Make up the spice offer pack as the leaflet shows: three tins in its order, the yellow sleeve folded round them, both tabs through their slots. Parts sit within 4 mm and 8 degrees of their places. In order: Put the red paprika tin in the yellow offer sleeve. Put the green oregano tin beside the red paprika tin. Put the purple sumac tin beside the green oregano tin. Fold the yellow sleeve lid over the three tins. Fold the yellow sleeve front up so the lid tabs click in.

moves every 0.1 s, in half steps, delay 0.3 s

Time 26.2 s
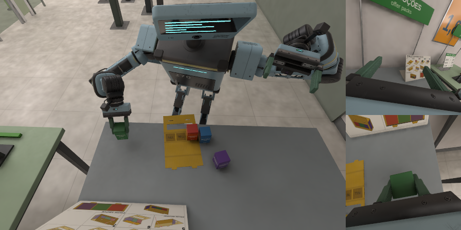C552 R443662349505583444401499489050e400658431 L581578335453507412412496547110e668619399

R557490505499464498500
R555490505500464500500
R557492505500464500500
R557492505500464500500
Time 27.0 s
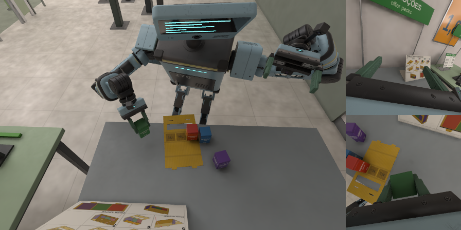C552 R468659351534583456421500439050e406658420 L581578335453507412412496547110e668619399

R556490507499464498500
R556490507499464498500
R556492507500464500500
R554492508500464500500
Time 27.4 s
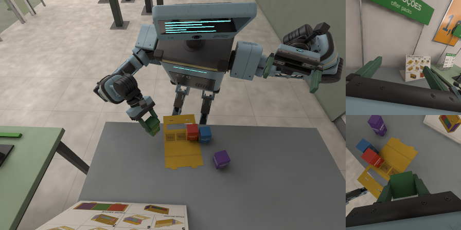C552 R480657353544583467440500420050e411658413 L581578335453507412412496547110e668619399

R554490508500464500500
R554490508500464500500
R554490506500464500500
R552492506500466500500
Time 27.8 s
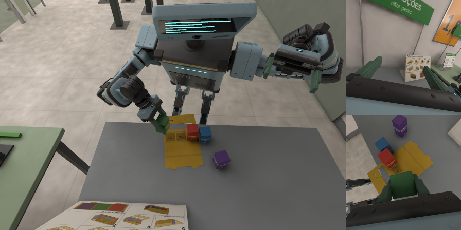C552 R493655354552583480465500406050e418657406 L581578335453507412412496547110e668619399

R550492507500468500500
R541492507500472500500
R528496505500480500500
R515498502500490500500
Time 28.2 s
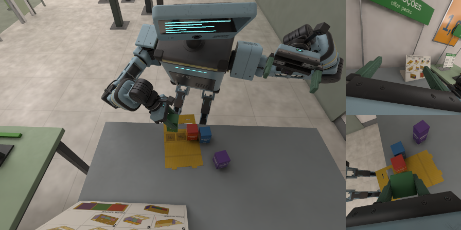C552 R504653356556583495491500400050e427654398 L581578335453507412412496547110e668619399

hold
hold
hold
R500506500
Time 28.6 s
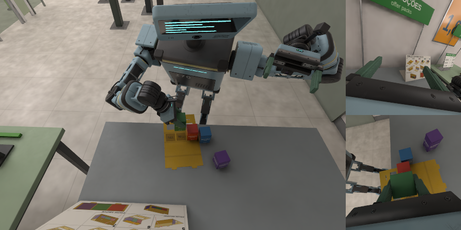C552 R511652357555583504506500400050e433653394 L581578335453507412412496547110e668619399

R502516499
R503536497
R503554497
R501568498
R502570499
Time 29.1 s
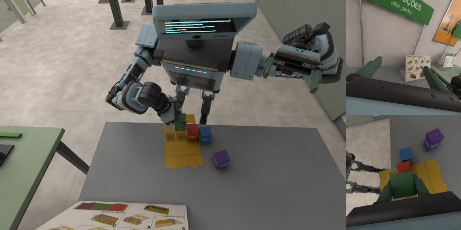C552 R511654357556583504506500400050e433653395 L581578335453507412412496547110e668619399

R504560501
R506544500
R504528501
R502514499
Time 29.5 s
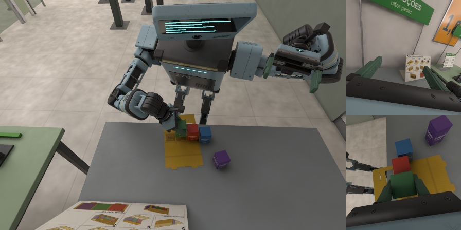C552 R512668356555583504506501400050e432661398 L581578335453507412412496547110e668619399

R500504500
hold
hold
R500500500500500500523 L508514500501502498500
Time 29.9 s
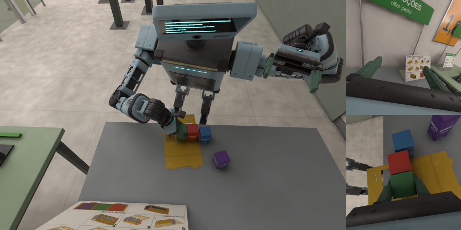C552 R513675356555583504506500400050e432665400 L581578335453507412412496547110e668619399

R500498500 L516530498503504495494
R498486499 L529552494506508492500
R492468500 L542572493509512489494
R479452506 L550586492511514487500
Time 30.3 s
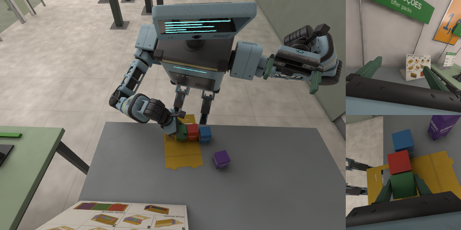C552 R513675357555583504506500400062e432665400 L582580335452508413412497548110e668621399

R463446516 L552592492510514485495
R442458531e462492521 L552594492512514484500
R427478543 L550592492512514484496
R417492552e426496556 L537590492512514482500
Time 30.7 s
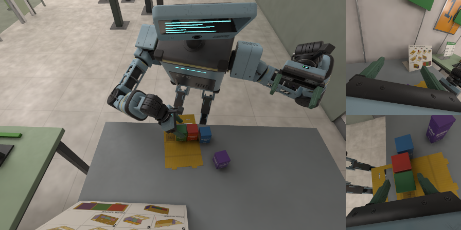C552 R510667357555583504506500400073e431662399 L591596334445517418417501556093e662648390

R410500558e414486570 L520586490514516482500
R406502559e418488579 L491578490516518481500
R408502559 L464572489517520479500
R414502555 L442566487516522477500
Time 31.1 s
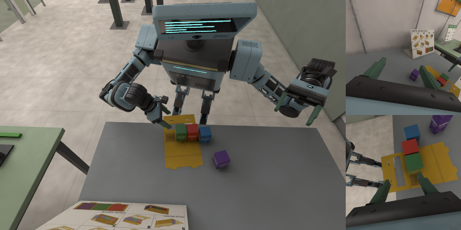C552 R493662367556583503506500400073e419660407 L600616332439531427424505565089e654669392

R421502551 L432564488516522477500
R440502537 L428562489516522477500
R461500525 L428560489516522477500
R480500512 L434558487517522479500
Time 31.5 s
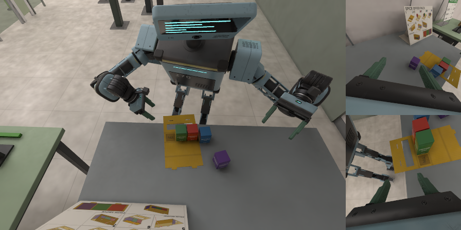C552 R474662379556583503506500400073e403659424 L591631330435549442437508577089e655670394

L439554488516520481500e492456455
L441552489514518482500e469486442
L441550489514520482500e453504434
L441550489514520482500e440516434
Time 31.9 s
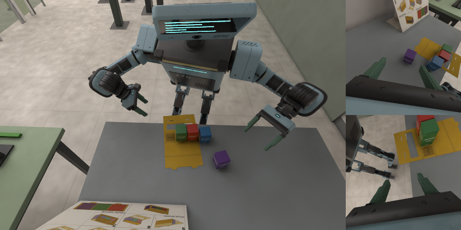C552 R467662384556583504506500400073e398658434 L576645327437566460452507587089e659657389

R500500500 L440550487514518482500
L447546490512516482500
L461534494509512487500
L479518498506508492500
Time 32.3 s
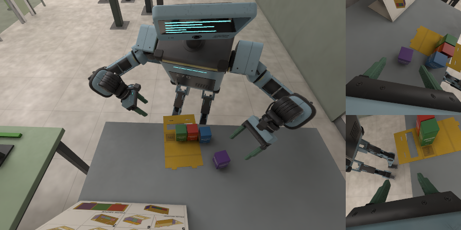C552 R467662384556583504506500400073e398658434 L563656325442578476466503594089e649657375

L491506498
hold
hold
hold
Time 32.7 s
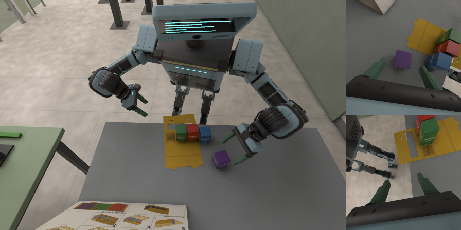C552 R467662384556583504506500400073e398658434 L556662324447584486474500597089e638660367

Le513484503
Le526464505
Le531456506
L501500502e526456505
Le524458506
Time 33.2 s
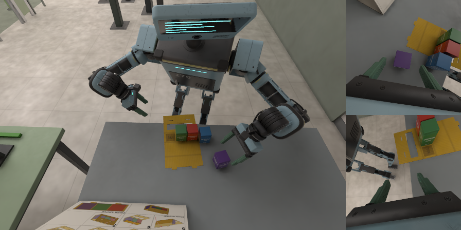C552 R467662384556583504506500400073e398658434 L556662323448584486474500597089e639658366

Le520460505
L500500500e518462505
Le514468504
hold
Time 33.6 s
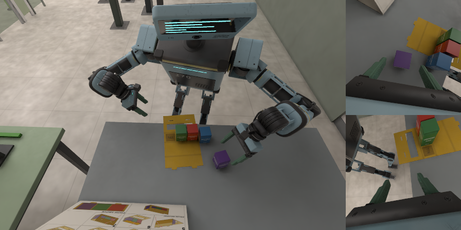C552 R467662384556583504506500400073e398658434 L556662323448584486474500597089e645649367

hold
hold
L495510497500500500497
L489520497500502500495
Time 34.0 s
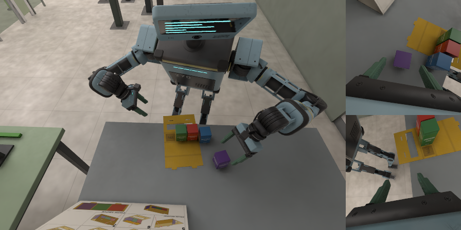C552 R467662384556583504506500400073e398658434 L556662323448584486474500597089e647643368

L482534495
L479542491
L479540491
L479534493
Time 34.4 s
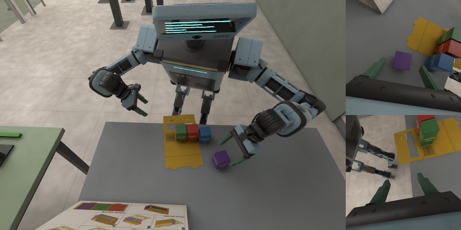C552 R467662384556583504506500400073e398658434 L554665323447584486475500597089e647644368

L484524496500500500493
L491514496
L498506499
hold
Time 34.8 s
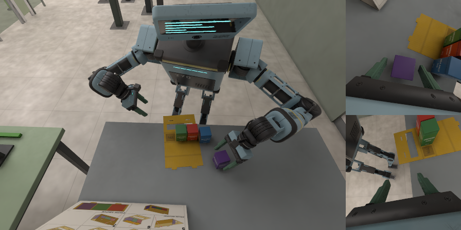C552 R467662384556583504506500400073e398658434 L550674321448584486475500597078e644648366

L500500500
hold
L500500500500500500460
L500500500500500500460
L500500500500500500460
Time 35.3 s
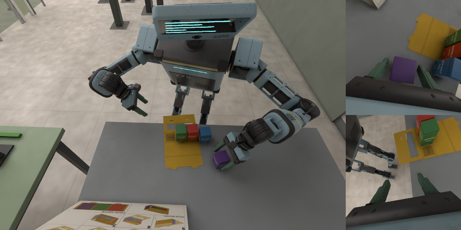C552 R467662384556583504506500400073e398658434 L549675321447584486475500597077e643649366

L500500500500500500460
L500500500500500500490
L500500500500500500490
L500498500500500500490
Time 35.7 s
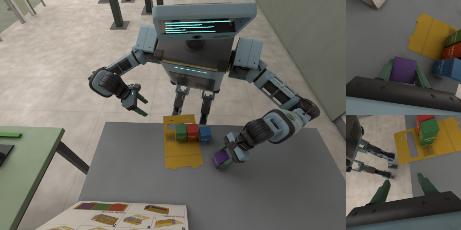C552 R467662384556583504506500400073e398658434 L549675321447584486475500597050e643649366

L500488500
L498476501
L493462504
L484450511500502500500
L465448522500504500500
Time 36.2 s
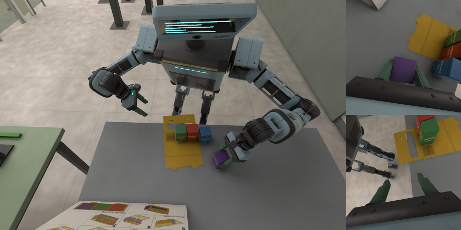C552 R467662384556583504506500400073e398658434 L549673321447584486475500597050e643649366

L445452534500506500500
L431458542500506500500
L422462547500508500500
L418466548500508500500e433486461
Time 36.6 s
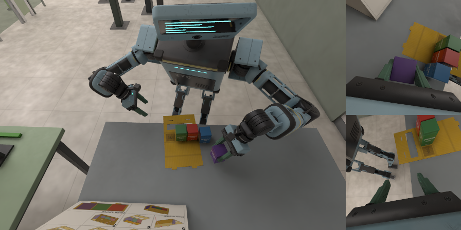C552 R467662384556583504506500400073e398658434 L544663325447584487477500597050e639646362

L418470548501508502500
L418476550501508502500
L417486552500508500500
L414492551498508501500
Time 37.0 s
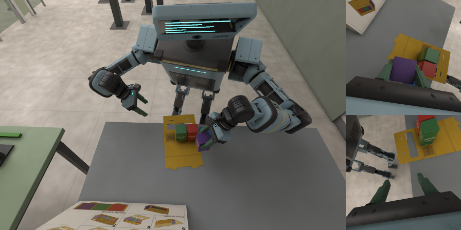C552 R467662384556583504506500400073e398658434 L526655334447584490482500598050e626644353

L414496551500508500500
L418498550501506502500
L427498545501506502500
L445500534
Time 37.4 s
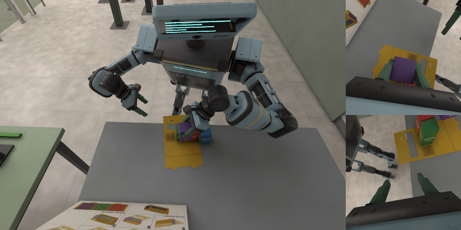C552 R467662384556583504506500400073e398658434 L508652345446584493488500599050e608642347

L464500520500504500500
L484500509
L497498503
hold
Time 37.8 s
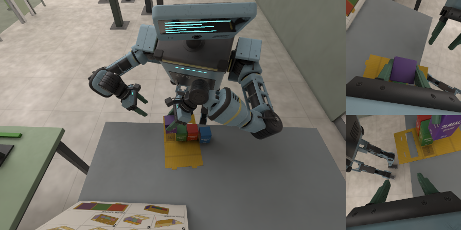C552 R467662384556583504506500400073e398658434 L494652354446584496492500600050e592641345

hold
L500506500
L500518500
L501538502
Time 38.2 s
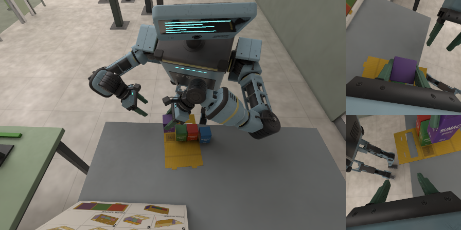C552 R467662384556583504506500400073e398658434 L492652355446584496493500600050e590641345

L501554502499502498500
L501566502
L502570499500500500500
L504560501
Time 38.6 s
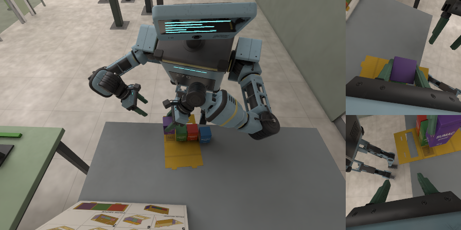C552 R467662384556583504506500400073e398658434 L492658355446584496493500600050e591644345

L504542501
L504524501
L502512501
L502504499
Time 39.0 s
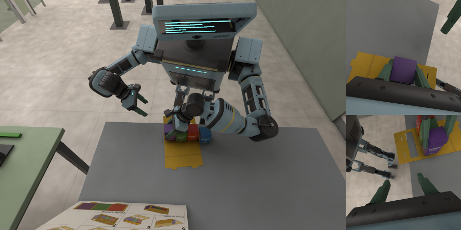C552 R467662384556583504506500400073e398658434 L493672355446584497494500600050e594652347

hold
L500500500
hold
R499498502 L498500501500500500523
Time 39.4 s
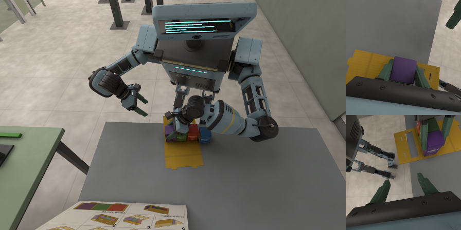C552 R467662384556583504506500400073e398658434 L494675355446584496494500600050e595654348

R494488510
R487474520 L500498500
R479452535 L504486501
R470436548 L504472501
R466428555 L498456501
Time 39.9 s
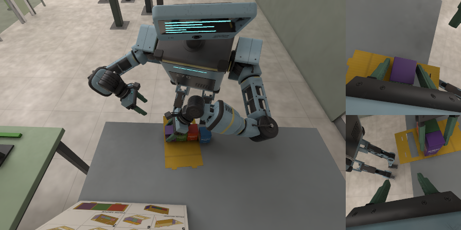C552 R466660385556583504506500400073e397657435 L493675355446584496494500600073e595654348

R467430553e473440543 L488446501502496501503
R476446540e477448537 L465452499507492504500
R485464527e489468522 L439462498508488508505e449480496
R491482513 L416476498511486511500
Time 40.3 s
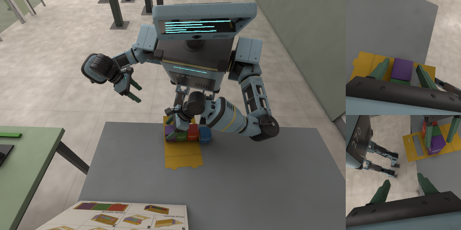C552 R459646395556583503506500400073e393650441 L493667355446584496493500600073e594651347

L404484498513484511503
L400488499513484511500
L400486499512484513503
L399486497512484513500
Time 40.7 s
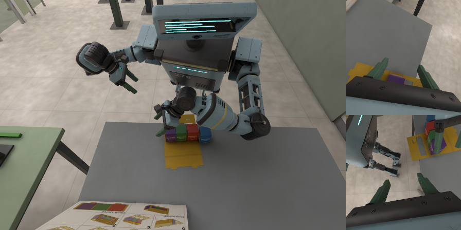C552 R456640400556583504506500400073e389642446 L479660355441581498484492598082e583647346

L399486497512482513500
L404488498512484513500
L415490499510486512504
L437492497507488509500
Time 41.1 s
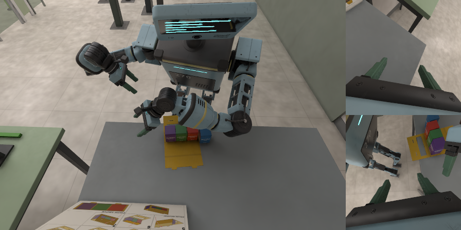C552 R456640400556583504506500400073e389642446 L457657354435576498474480595085e566646349

L460494499506492507500
L481496497
hold
hold
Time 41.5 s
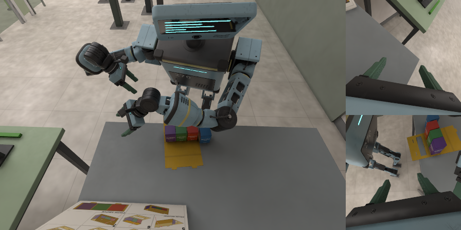C552 R456640400556583504506500400073e389642446 L441655354430572496467472590089e552645354

hold
B500501500
B498504500
B496508500
R502500501501500502500 B494512500
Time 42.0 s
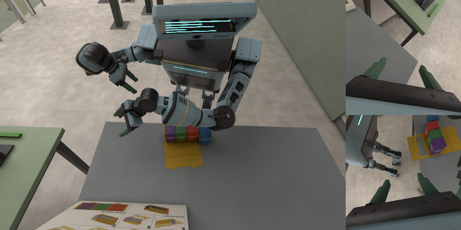C552 R456640400556583504506500400073e389642446 L439655354429571496466471590089e550645355

B493517500
L502500499 B491521500
B490524500
B488527501
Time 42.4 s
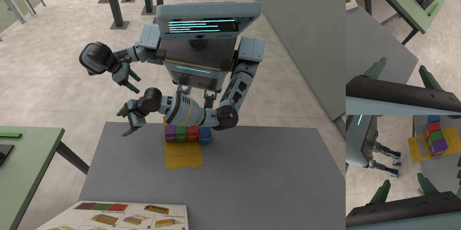C552 R460640401555583504506501400073e393642447 L444655354429571496466471590089e554645356

B487530501
B486532500
B485534500
B484536500
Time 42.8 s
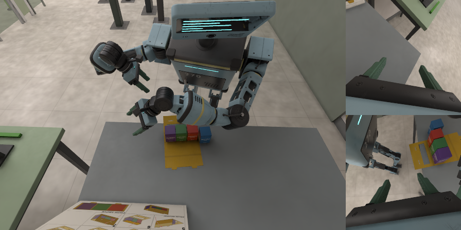C552 R472640402555583504507501400073e404642447 L456655355429571496466471589089e565645357

B483538501
B483538501
B483538500
B484537500
